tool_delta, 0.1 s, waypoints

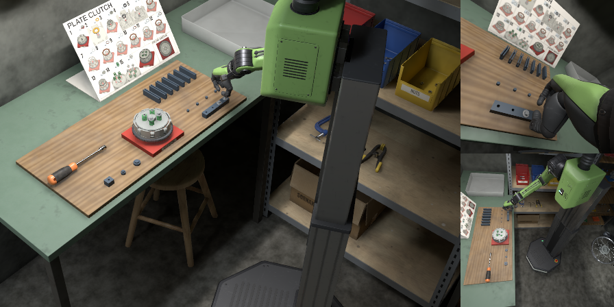R 20 1393 1776, 0 100 0, -57 0 82, 5, tips 18 32 107, 18 61 108, 6 43 74, -10 40 66. Base. Camera 2317, 3 69 73, 100 -4 0

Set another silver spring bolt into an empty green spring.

R504503525500500498499t500500499i500500500m500500501r500500500
